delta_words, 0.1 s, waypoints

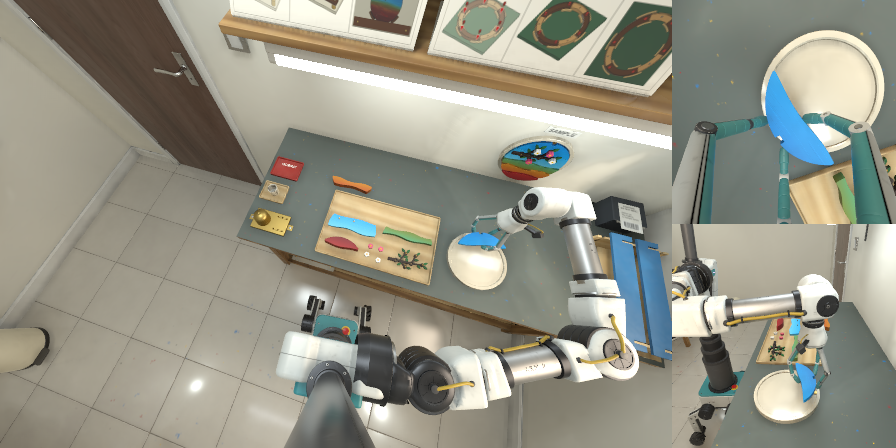R 556 877 287, 0 100 0, -94 0 -35, 58, tips 0 -34 199, 34 19 200, -29 17 199. Base. Camera 943, -1 93 36, 100 1 0

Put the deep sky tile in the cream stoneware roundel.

R right 14 down 25 near 5 cw 9 close 14t500501500i491497499m506500499 B500499500
